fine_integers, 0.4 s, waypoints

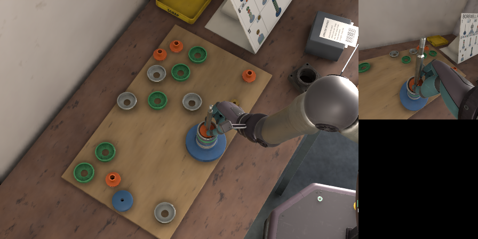R 541 -102 124, 46 20 -87, 39 -92 0, 5, tips 15 32 124, 16 59 125, 7 45 63, -10 43 56, -22 42 51. Camera 515 514 1500, 7 -41 -91, -98 -20 1
54092,-10168,12406,-28786,-5822,-7709,485,1547,3214,12435,1595,5907,12519,658,4491,6282,-995,4311,5624,-2183,4157,5081

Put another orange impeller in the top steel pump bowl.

54054,-10171,12254,-28788,-5821,-7718,416,1600,3113,12434,1596,5974,12520,651,4443,6304,-1006,4333,5619,-2146,4158,5072
